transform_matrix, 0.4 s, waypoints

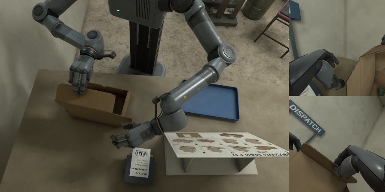R 603 -22 269, 80 11 -58, 58 8 81, 0, tips 17 38 123, 24 53 124, 6 52 125, -13 40 62. L 681 164 183, 5 -70 -71, -89 28 -35, 52, tips 17 -13 123, 27 -81 124, 6 -81 125, -13 -41 66. Base. Camera 839 282 921, -42 -11 -90, -34 94 5
right matrix: -0.134 0.578 0.805 0.603 0.991 0.081 0.107 -0.022 -0.004 0.812 -0.584 0.269; gripper: 0.000; thumb: 0.017 0.038 0.123; index: 0.024 0.053 0.124; middle: 0.006 0.052 0.125; ring: -0.013 0.040 0.062
left matrix: -0.446 -0.894 0.051 0.681 -0.650 0.284 -0.705 0.164 0.615 -0.347 -0.708 0.183; gripper: 0.052; thumb: 0.017 -0.013 0.123; index: 0.027 -0.081 0.124; middle: 0.006 -0.081 0.125; ring: -0.013 -0.041 0.066
base: 0.000 0.000 0.000

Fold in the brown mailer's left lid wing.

right matrix: -0.133 0.332 0.934 0.601 0.991 0.044 0.125 -0.022 0.000 0.942 -0.335 0.244; thumb: 0.019 0.052 0.118; index: 0.023 0.045 0.121; middle: 0.006 0.044 0.121; ring: -0.013 0.041 0.057
left matrix: -0.438 -0.897 0.057 0.668 -0.662 0.279 -0.695 0.162 0.608 -0.342 -0.716 0.184
base: 0.000 0.000 0.001
